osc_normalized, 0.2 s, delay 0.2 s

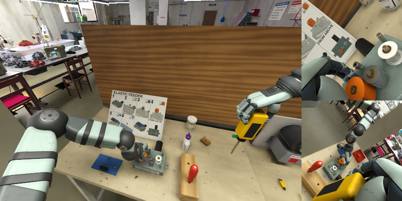R 472 -253 405, 0 0 -100, -4 100 0, 35, tips 15 10 105, 20 57 105, 5 58 105, -9 58 102. L 494 116 72, -1 0 -100, -99 10 1, 37, tips 13 -13 104, 20 -61 106, 5 -63 105, -9 -36 47. Base. Camera 143 14 673, 81 14 -56, 17 -99 0

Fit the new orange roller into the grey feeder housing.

[0.000, 0.000, 0.000, 0.000, 0.000, 0.000, 0.50, 0.000, 0.000, 0.000, 0.000, 0.000, 0.000, 0.000, 0.000, 0.000, 0.000, 0.000, 0.000, -0.005, -0.001, -0.022, 0.000, 0.000, 0.000, 0.46, 0.000, 0.000, 0.000, 0.000, 0.000, 0.000, 0.000, 0.000, 0.000, 0.000, 0.000, 0.000, 0.000, 0.000, 0.000]
